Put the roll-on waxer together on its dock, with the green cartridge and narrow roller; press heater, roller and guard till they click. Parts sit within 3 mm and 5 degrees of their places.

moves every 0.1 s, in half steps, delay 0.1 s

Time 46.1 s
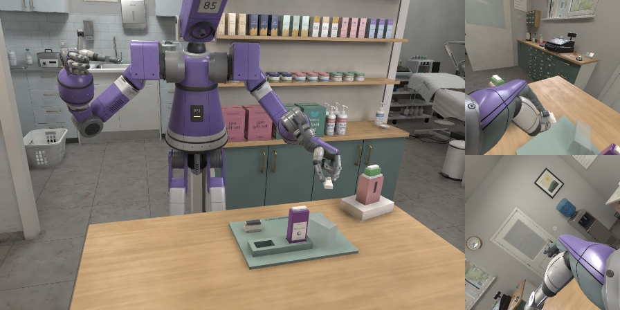C520 R409529499594503465465496406096t515488623i521606624m504606625r487607622e363594575 L580608491490577437401500515005t515467624i515438625m506455563r490458556e569599598

L574472538500538502500
L572474538500536502500
L574474538500536500500
L576472539500536500500
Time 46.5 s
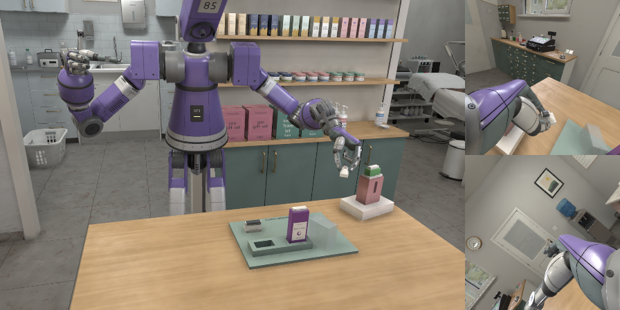C520 R409529499594503465465496406096t515488623i521606624m504606625r487607622e363594575 L597602501471577443411500545005t515467624i515438625m506455563r490458556e579586612

L574472538500536500500
L574476538500538500500
L578478539500538500500
L576484539500536500500
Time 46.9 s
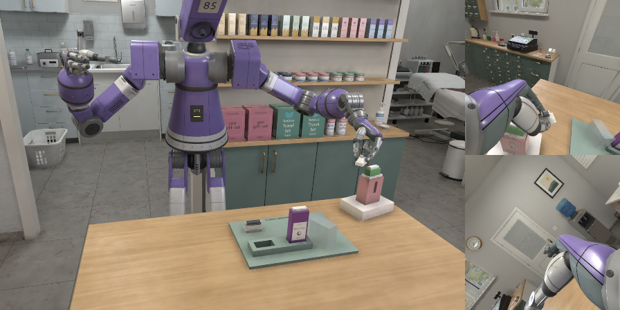C520 R409529499594503465465496406096t515488623i521606624m504606625r487607622e363594575 L613596510457577452426500567005t515467624i515438625m506455563r490458556e584576616

L578490539500538500500
L571500536500536500500
L565510533500532500500
L552518526500524498500
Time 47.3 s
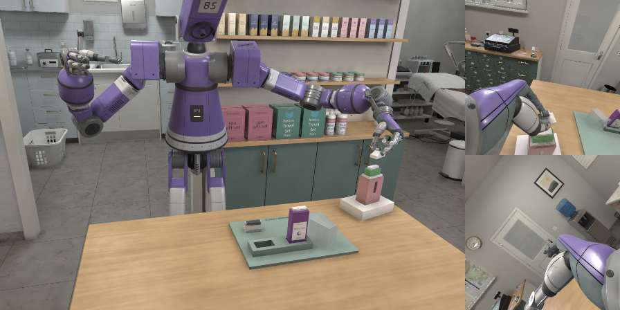C520 R409529499594503465465496406096t515488623i521606624m504606625r487607622e363594575 L626595517447576463443500582005t515467624i515438625m506455563r490458556e588568606

L537518519500518498500
L520514512
L509506506502504500500
hold
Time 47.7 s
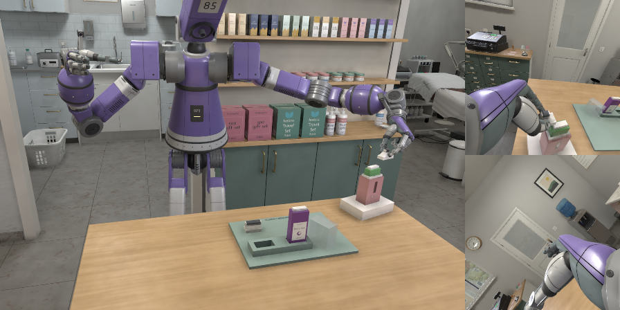C520 R409529499594503465465497406096t515488623i521606624m504606625r487607622e363594575 L633598521443576469453500588005t515467624i515438625m506455563r490458556e589565598

hold
hold
hold
L491500494
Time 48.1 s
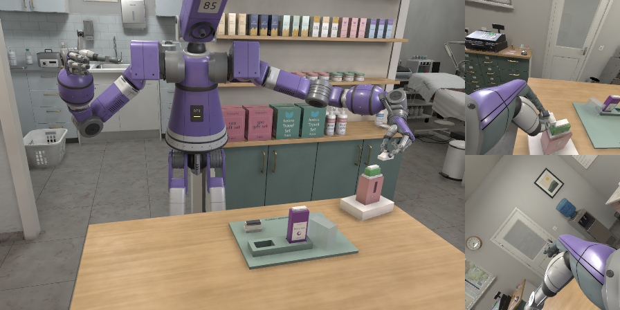C520 R409529499594503465465496406096t515488623i521606624m504606625r487607622e363594575 L633599521443576470453500588005t515467624i515438625m506455563r490458556e589565598

L480500490500498500500
L468502486
L461502482500496500500
L459506480
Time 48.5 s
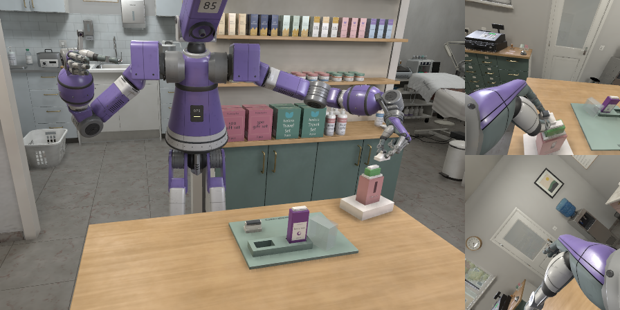C520 R409529499594503465465496406096t515488623i521606624m504606625r487607622e363594575 L626599517444577469451500587005t515467624i515438625m506455563r490458556e589568603

L463510483
L478514490
L491516496498498500500
L498516498
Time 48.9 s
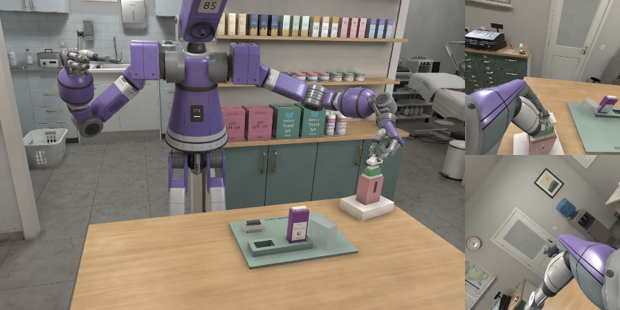C520 R409529499594503465465496406096t515488623i521606624m504606625r487607622e363594575 L622601515444577468451500587005t515467624i515438625m506455563r490458556e587571606

L500514500500500500500
L500510500
L500510500
L500512500498500500500
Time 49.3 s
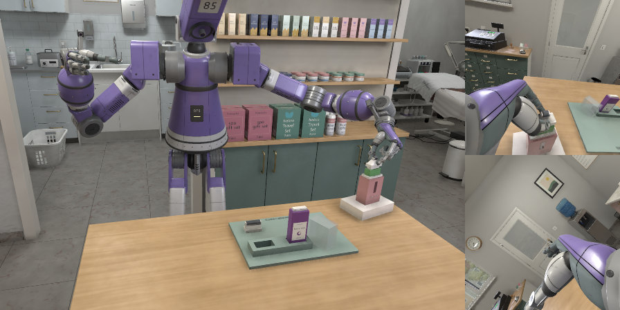C520 R409529499594503465465496406096t515488623i521606624m504606625r487607622e363594575 L621604515444577468451500587006t515467624i515438625m506455563r490458556e587572606

L500514500498500498500
L500512502498500498500
hold
hold
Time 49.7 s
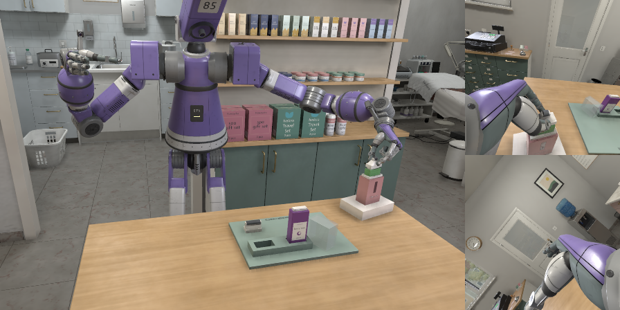C520 R409529499594503465465497406096t515488623i521606624m504606625r487607622e363594575 L622604515445577467451503587006t516467624i516438625m506455563r490458556e587573606

L498514500t500483494i502517494r500499500
L496518501500500500500t502473488i505527488
L495522503t503467484i507533484
L493526503500500498500
